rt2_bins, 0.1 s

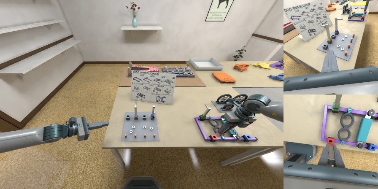R 420 -516 131, 0 1 -100, 0 -100 -1, 15. L 464 233 141, 48 -72 -50, -83 -55 0, 0. Base. Head 0 43. Camera 136 -1 710, 73 0 -68, 0 -100 0

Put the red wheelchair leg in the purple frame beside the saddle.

0 128 128 121 128 128 128 254 128 128 128 128 128 128 255 128 128 128 128 128
